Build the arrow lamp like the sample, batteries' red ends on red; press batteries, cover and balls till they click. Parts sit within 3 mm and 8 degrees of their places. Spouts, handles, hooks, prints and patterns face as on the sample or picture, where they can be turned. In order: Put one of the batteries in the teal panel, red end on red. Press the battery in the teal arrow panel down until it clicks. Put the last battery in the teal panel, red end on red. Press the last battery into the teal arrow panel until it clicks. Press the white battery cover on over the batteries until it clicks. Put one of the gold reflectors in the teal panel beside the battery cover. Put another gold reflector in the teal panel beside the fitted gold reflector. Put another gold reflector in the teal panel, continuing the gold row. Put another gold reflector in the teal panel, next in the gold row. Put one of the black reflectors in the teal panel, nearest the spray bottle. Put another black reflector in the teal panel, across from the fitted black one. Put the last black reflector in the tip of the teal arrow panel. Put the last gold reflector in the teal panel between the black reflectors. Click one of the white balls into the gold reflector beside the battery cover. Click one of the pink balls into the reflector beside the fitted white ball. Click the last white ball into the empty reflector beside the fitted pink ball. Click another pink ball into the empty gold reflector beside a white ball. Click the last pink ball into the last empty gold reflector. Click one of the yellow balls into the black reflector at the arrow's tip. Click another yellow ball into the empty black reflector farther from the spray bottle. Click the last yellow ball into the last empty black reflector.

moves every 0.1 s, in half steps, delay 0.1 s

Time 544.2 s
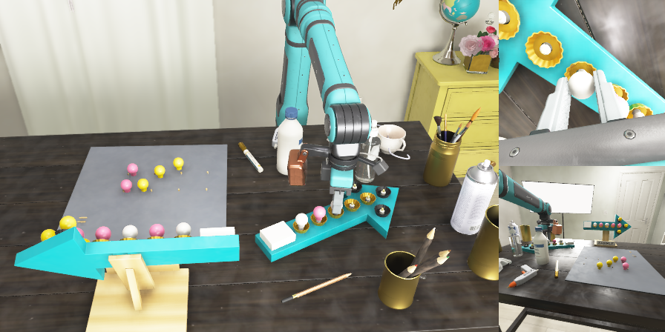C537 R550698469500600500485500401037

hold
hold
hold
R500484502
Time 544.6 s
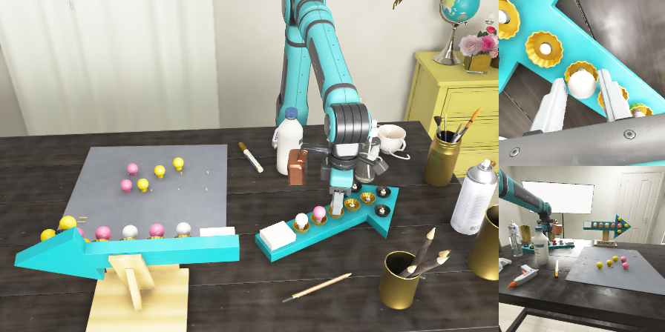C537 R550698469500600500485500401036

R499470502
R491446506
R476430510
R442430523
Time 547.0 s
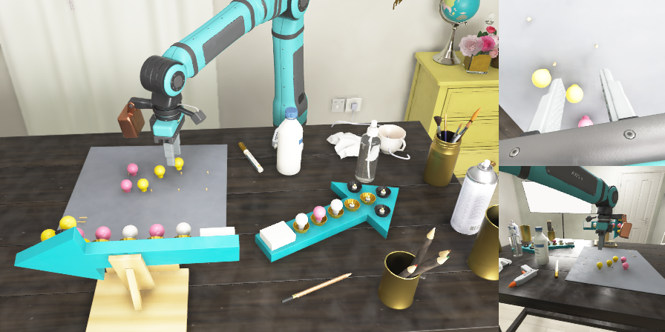C537 R443688506501600500485500401040

R360520549
R375530545
R396538537
R428540527
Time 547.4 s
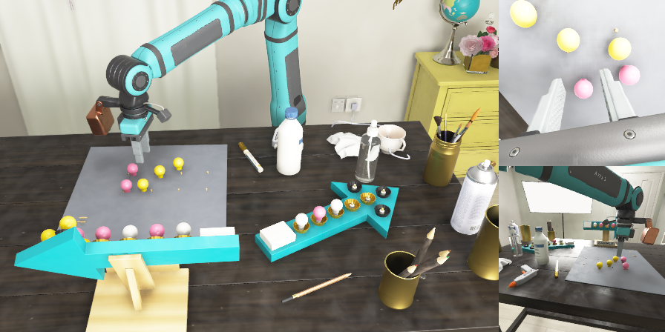C537 R423693513501600499485500401040

R456538515
R480526509
hold
hold
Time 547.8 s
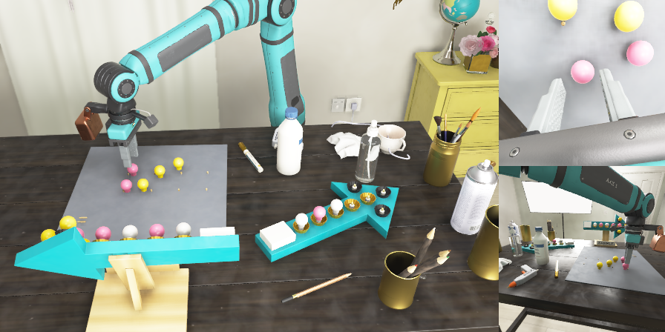C537 R417698515500600500485500401040

hold
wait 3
R504498499
R506498499
hold
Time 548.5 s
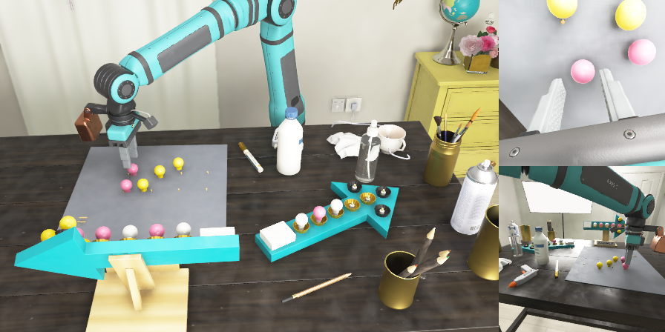C537 R417698515500600500485500401040

hold
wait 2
R502510500
R504524499
R504534499
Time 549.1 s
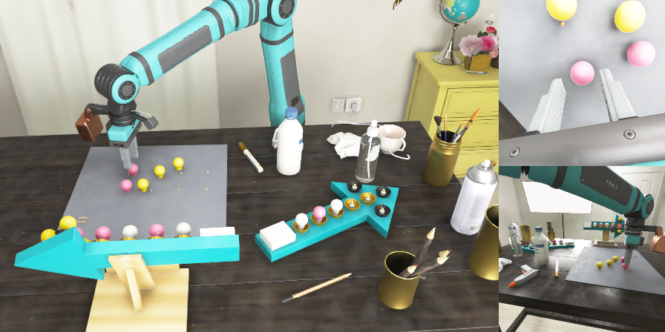C537 R417699515500600500485500401040

R502534501
R502526501
R502518501
hold
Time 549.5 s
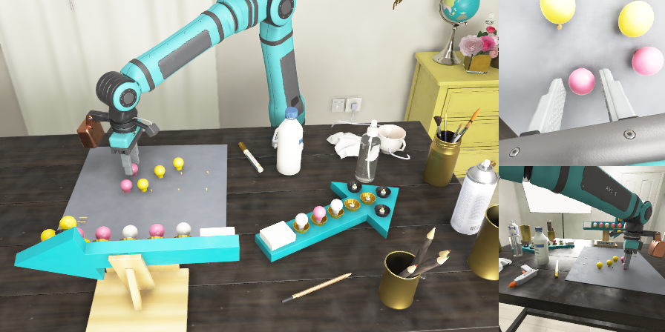C537 R417704515500600500485500401040

hold
hold
hold
R502496501500500500483
hold
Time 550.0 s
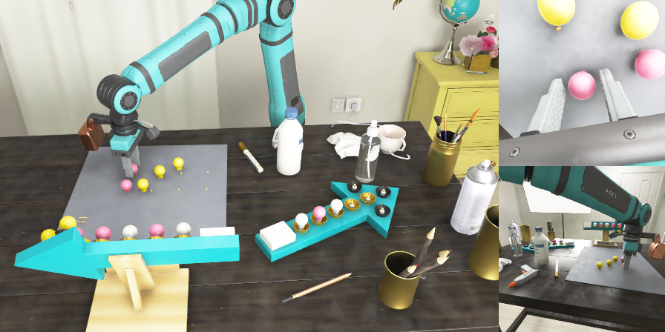C537 R418705515500600500485500401040

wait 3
R502498501500500500494
hold
hold
R502484501
R502470501
R502442501
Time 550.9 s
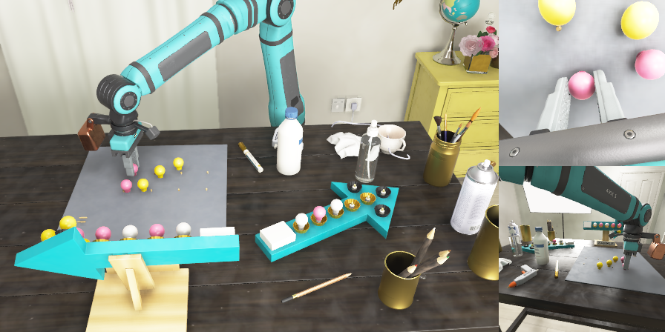C537 R418705515500600500485500401027

R510422499
R539414490
R577418480
R612436471
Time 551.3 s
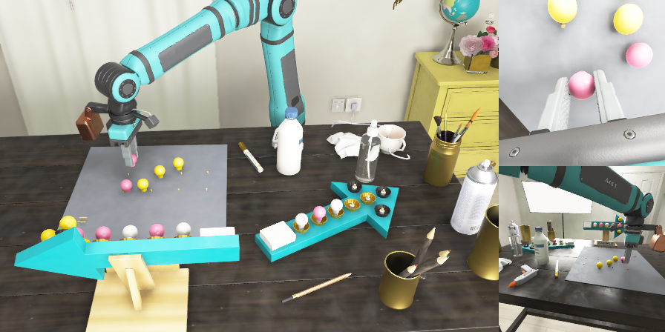C537 R420694514500600500485500401027

R636454465
R645472463
R649482462
R651488461
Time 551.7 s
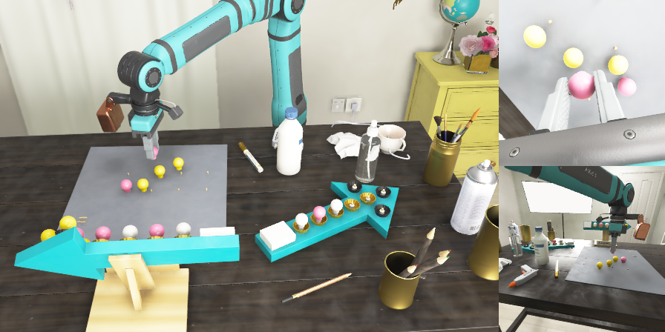C537 R440687508500600500485500401027

R651488461
R651490461
R652490463
R652492463
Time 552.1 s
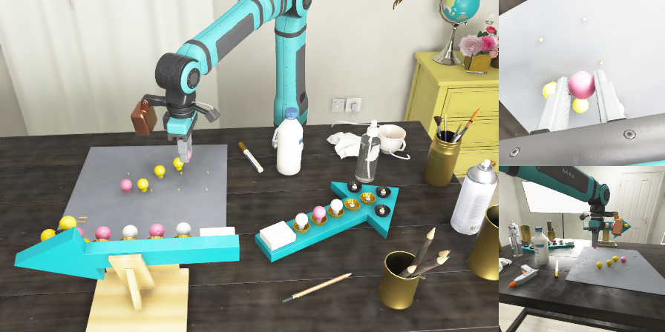C537 R462685502499600500485500401027

R651492461
R651494461
R651494461
R651494461
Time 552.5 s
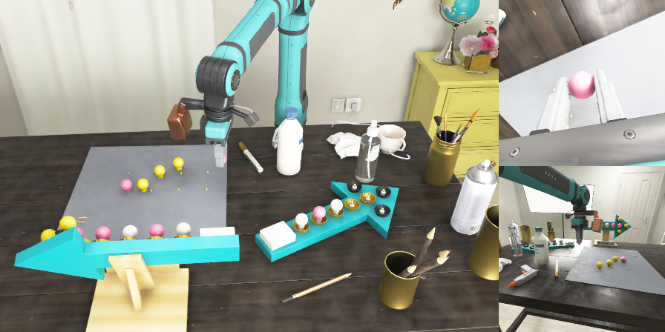C537 R485684496499600500485500401027

R651494461
R651496461
R651496461
R651498461
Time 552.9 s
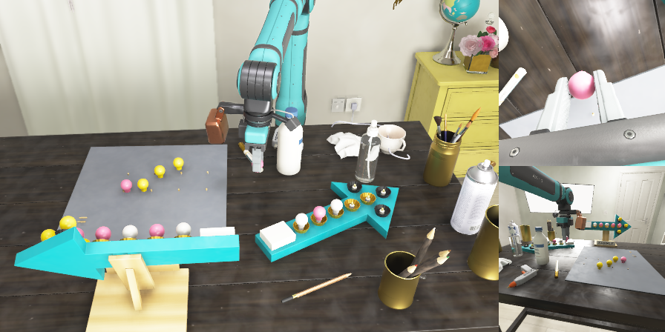C537 R508684490499600500485500401027

R651498461
R651498461
R651500461
R649504462
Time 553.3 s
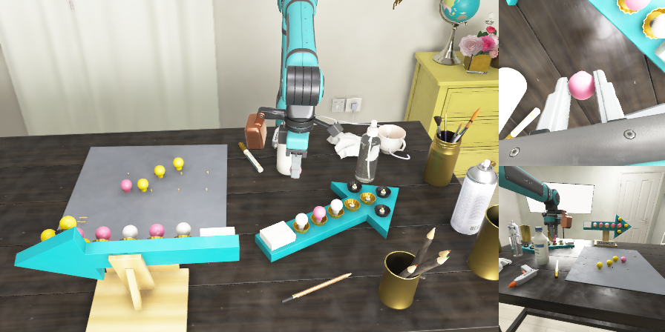C537 R531683483499600500485500401027

R645510463
R630518467
R610530472
R577536480
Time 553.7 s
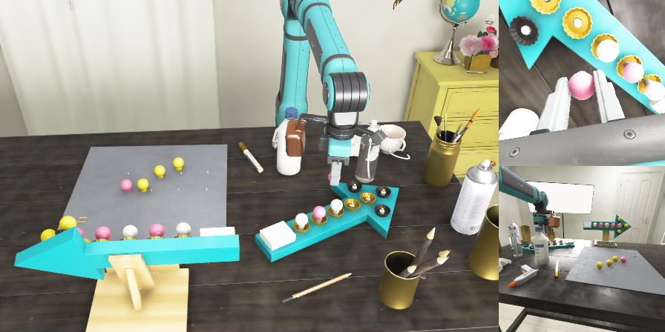C537 R553685477499600500485500401027

R546536488
R521526495
hold
hold
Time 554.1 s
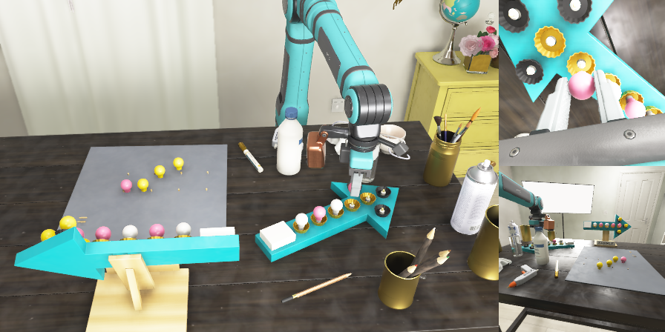C537 R561691475500600500485500401027

hold
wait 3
R497496503
R495496503
hold
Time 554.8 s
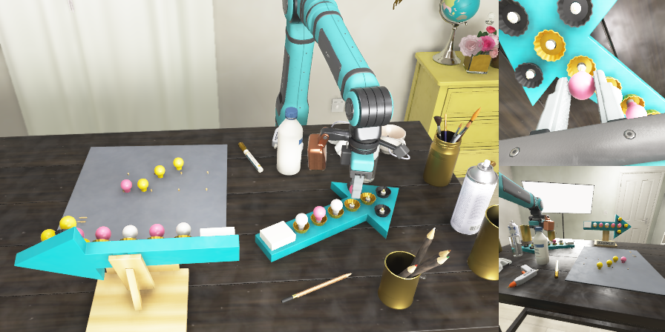C537 R561691475500600500485500401027

hold
hold
hold
R499508504
R499516504
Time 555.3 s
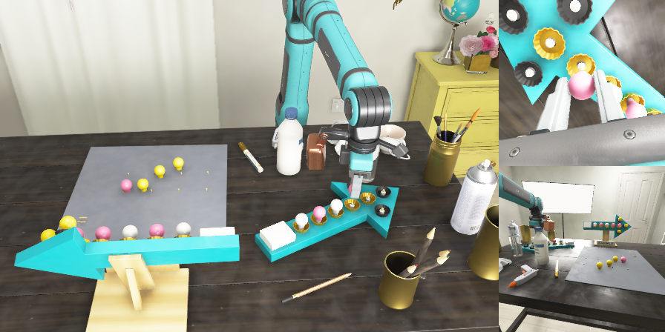C537 R561691475500600500485500401027

R499522504
R500522502
R500518502
R499514502
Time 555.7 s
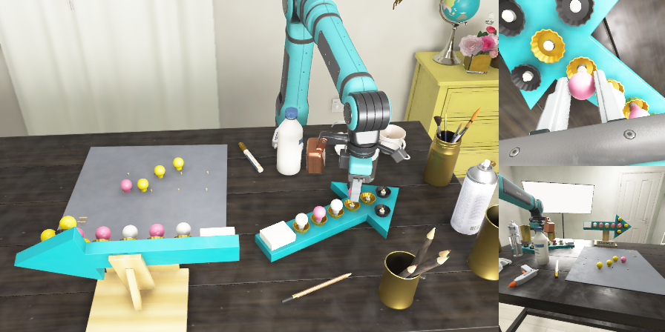C537 R561695475500600500485500401027

R499510502
R499508502500500500492
R499508502
R499508502
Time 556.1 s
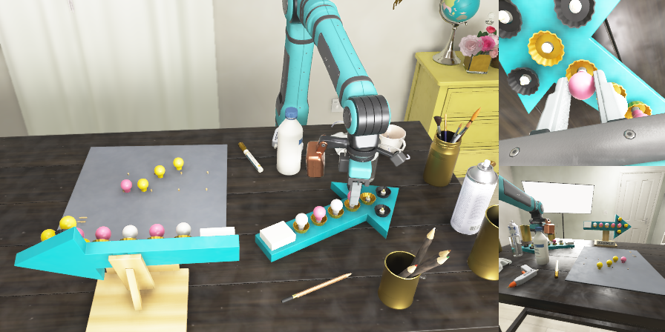C537 R561697475500600500485500401027

R499508502
R499508502
R499510502
R499512502
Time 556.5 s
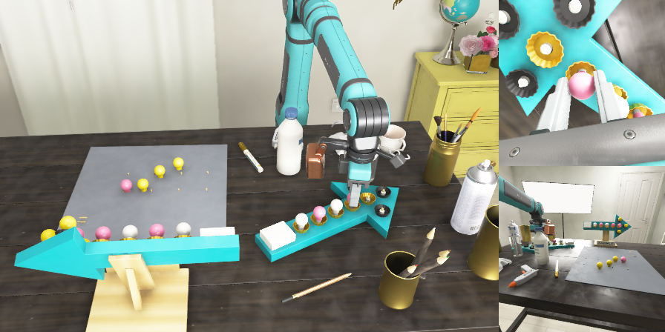C537 R561698475500600500485500401027

hold
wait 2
R499504502
R499498502500500500510
R499498502500500500509
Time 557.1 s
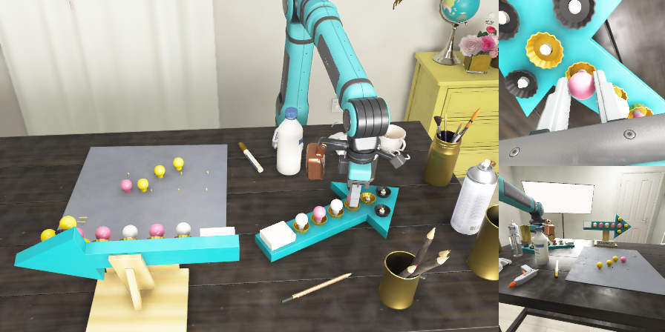C537 R561698475500600500485500401035

hold
R499492504
hold
hold
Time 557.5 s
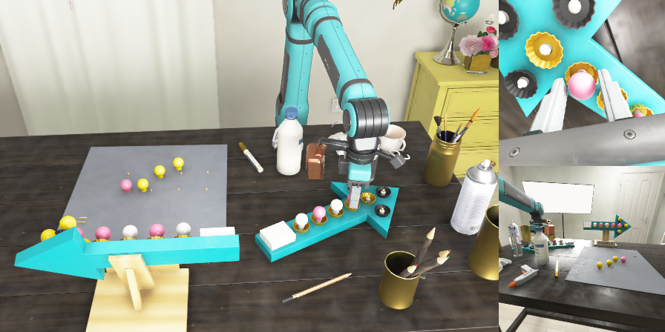C537 R561698475500600500485500401036

hold
R499484502
R497470503
R489444505
R471428507
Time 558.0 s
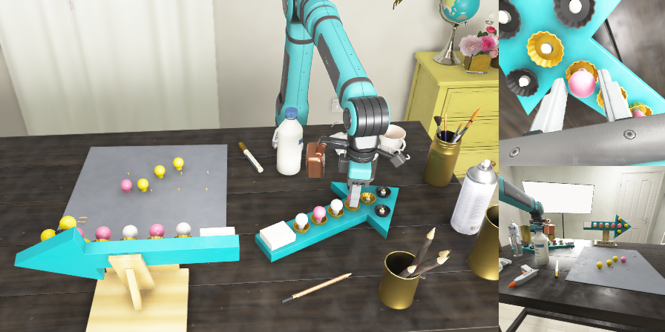C537 R561696475500600500485500401036

R433430513
R395444517500500500504
R365466520
R349482524
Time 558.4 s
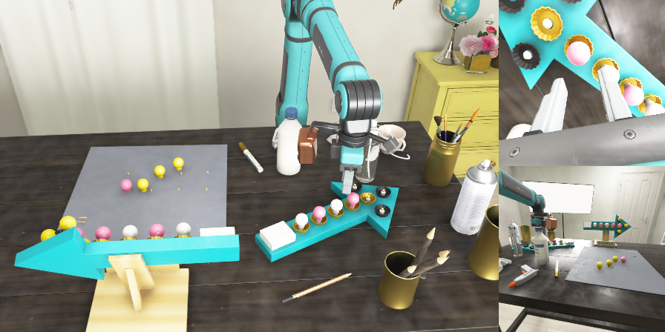C537 R550686477500600500485500401040

R344490526
R342496528
R340498527
R342500526
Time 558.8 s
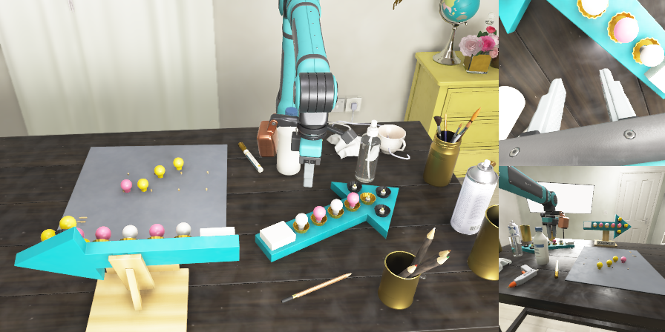C537 R527685480501600500485500401040

R340502527
R340502527
R340504527
R342504526
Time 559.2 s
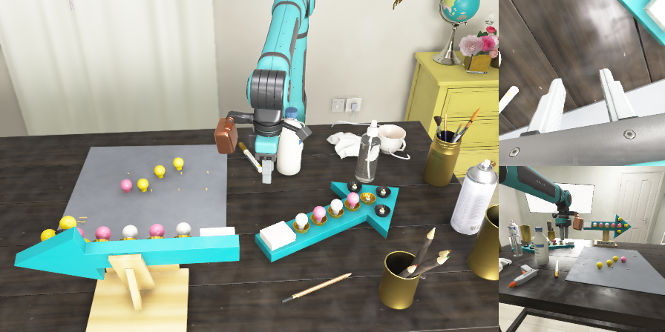C537 R503685484501600500485500401040

R342506526
R341506524
R341506524
R341508524
